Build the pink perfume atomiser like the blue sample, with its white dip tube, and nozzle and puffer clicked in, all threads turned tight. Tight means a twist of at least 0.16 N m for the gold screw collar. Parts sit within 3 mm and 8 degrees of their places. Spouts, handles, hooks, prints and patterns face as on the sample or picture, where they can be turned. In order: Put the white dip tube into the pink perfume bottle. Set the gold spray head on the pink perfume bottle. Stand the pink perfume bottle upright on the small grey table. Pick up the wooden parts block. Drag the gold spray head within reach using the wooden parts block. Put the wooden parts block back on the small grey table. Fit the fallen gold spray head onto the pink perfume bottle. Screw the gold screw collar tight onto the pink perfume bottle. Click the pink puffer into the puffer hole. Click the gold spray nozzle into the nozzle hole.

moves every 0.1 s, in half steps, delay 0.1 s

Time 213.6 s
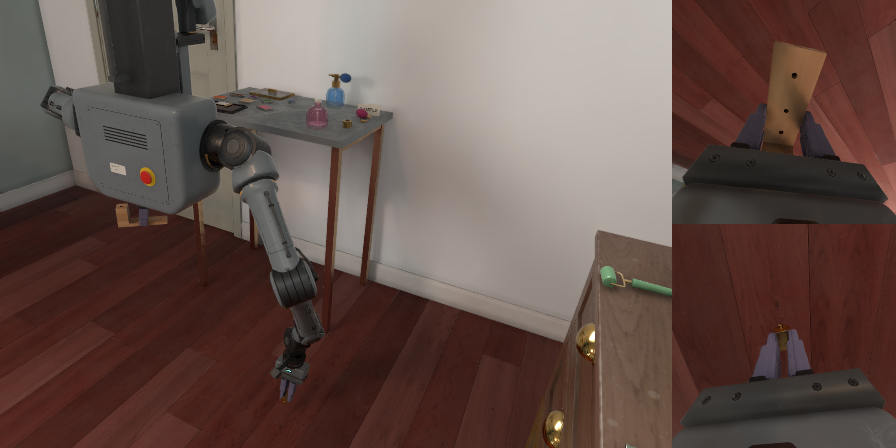C527 R479787515486598490407490535015e485656479 L332712647487599497527500404047e282602639

R480426573536480521500
R478426574537478520500
R477426575539480519500e537462490
R478424574539480519500e534464493
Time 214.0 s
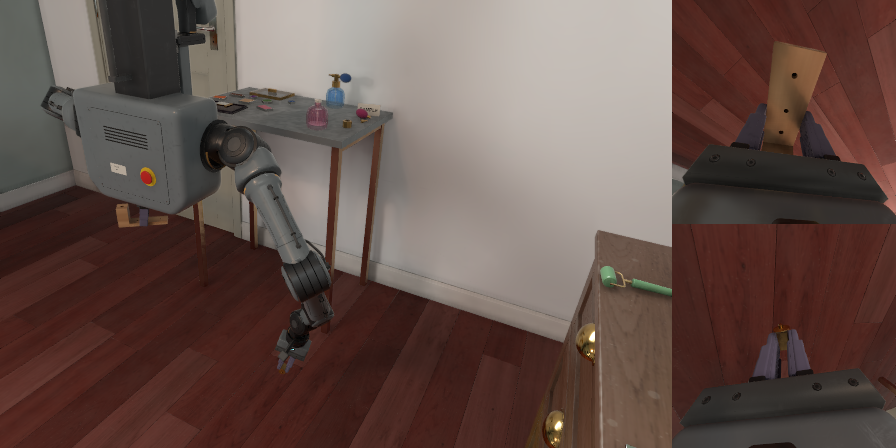C527 R474768533469594516406467512015e494645474 L332712647487599496527500404047e282602639

R480422573542480516500 L500498500
R480424573542482513500
R480424573542484510500
R480422573543484512500
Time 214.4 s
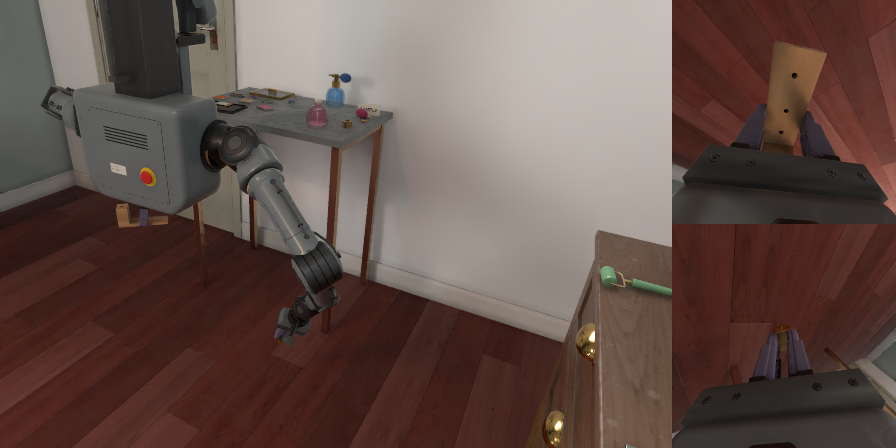C527 R470753548457583535410458489015e498640472 L332712646487599497527500404047e282602639

R480422573545486511500
R481422574545488508500
R483420573545488505500
R481420571545488505500
